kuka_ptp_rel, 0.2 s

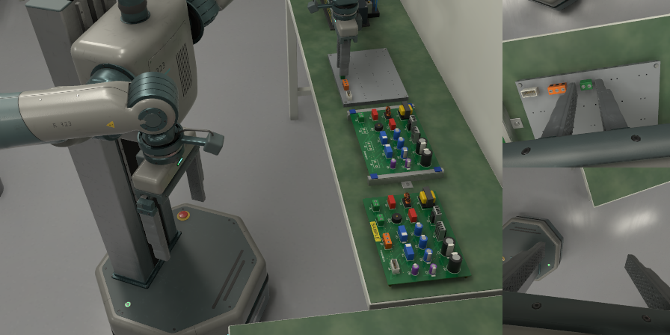R joints 7 123 10 116 128 -90 27, 386 -462 267, 0 0 -100, 0 -100 0, 128. L joints 119 70 -117 129 -82 84 82, 447 374 48, 0 0 -100, -45 89 0, 30. Torso joints 599. Base. Camera 805 -1031 1039, -32 65 -69, 93 37 -7

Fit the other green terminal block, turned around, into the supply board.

L: PTP_REL {A1 -1.07, A2 0.07, A3 -0.28, A4 0.12, A5 -1.10, A6 -0.80, A7 0.14}
